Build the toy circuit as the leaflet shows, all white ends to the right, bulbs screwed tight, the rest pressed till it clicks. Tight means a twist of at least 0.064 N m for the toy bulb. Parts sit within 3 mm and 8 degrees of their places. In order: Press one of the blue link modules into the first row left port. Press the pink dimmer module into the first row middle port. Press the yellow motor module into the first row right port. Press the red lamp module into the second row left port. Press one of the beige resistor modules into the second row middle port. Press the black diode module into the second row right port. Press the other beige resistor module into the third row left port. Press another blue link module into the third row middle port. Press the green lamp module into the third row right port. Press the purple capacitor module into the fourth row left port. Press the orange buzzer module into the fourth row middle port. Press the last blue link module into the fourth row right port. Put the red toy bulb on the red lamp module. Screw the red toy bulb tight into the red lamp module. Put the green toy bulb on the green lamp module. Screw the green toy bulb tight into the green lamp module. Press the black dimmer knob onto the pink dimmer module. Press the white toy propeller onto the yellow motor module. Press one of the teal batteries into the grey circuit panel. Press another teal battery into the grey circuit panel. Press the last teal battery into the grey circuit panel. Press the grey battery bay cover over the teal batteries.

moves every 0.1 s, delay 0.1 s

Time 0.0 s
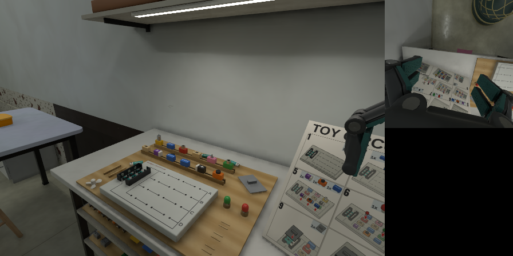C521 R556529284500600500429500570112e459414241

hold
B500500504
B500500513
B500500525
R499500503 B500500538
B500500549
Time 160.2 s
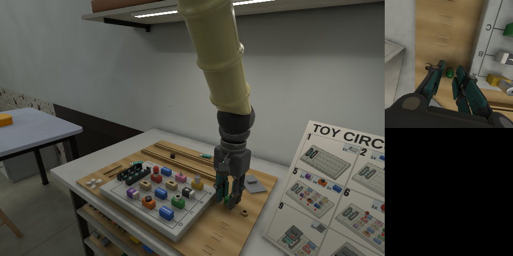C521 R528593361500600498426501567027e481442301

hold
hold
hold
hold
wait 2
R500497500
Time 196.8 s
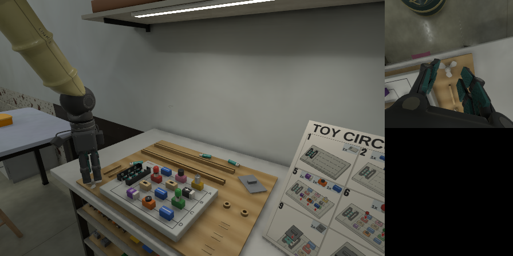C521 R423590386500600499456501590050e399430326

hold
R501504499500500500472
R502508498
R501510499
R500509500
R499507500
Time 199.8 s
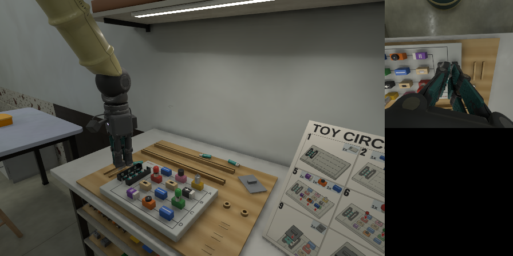C521 R453575381499600499439500579008e422422315

R549493491500490499500
R549495491500490499500
R549497491500491500500
R549498491500490500500
R549500492500490499500
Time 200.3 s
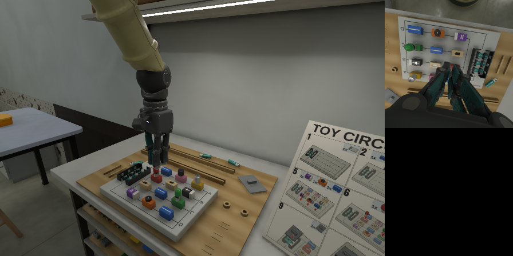C521 R480572377500600499426500567008e443423309

R547501492500491499500
R539503493500493499500
R530504494500494500500
R519504497500496500500
R510504498500498499500
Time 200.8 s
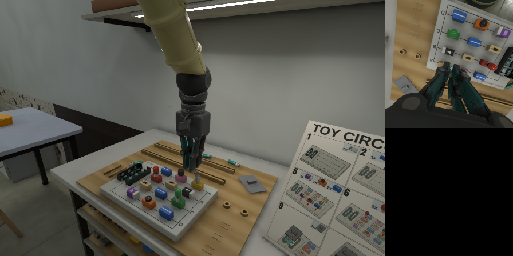C521 R504573374500600499416500554008e461428304

hold
R500500500
hold
hold
hold
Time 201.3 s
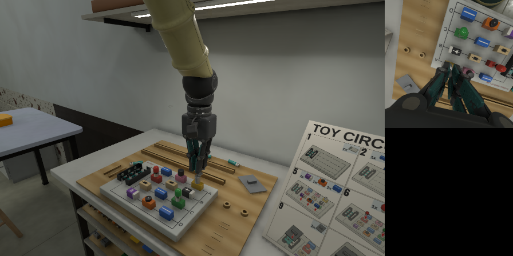C521 R507575374501600499415501553008e462429304

hold
R498499501
hold
hold
hold
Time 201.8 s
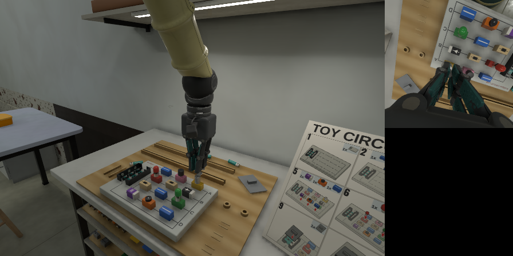C521 R507575374501600499415501553008e462429304

R499502499
R500503498
R500504499
R500504500
R499505500
R499505500
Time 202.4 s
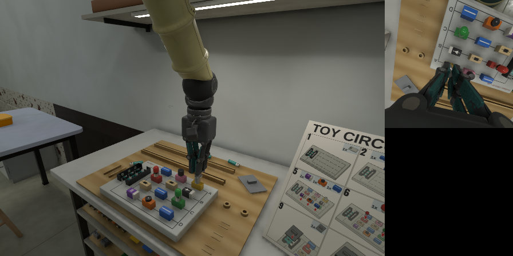C521 R507577374501600499415501553008e463430305

R500505500
R500504500
R499504500
R499505499
hold
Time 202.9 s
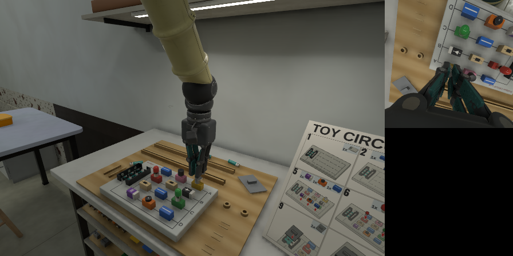C521 R507578374501600499415501553008e463431306

hold
R500505500
hold
hold
R500503499
R500500499
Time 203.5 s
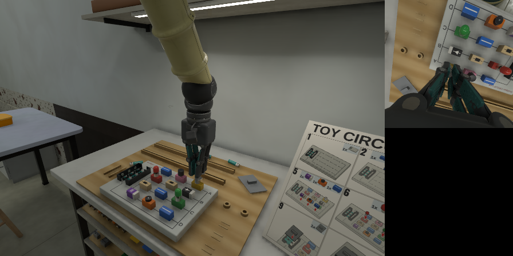C521 R507578374501600499415501553008e463431306

R500499500
hold
hold
R500499499500500500514
R500500499
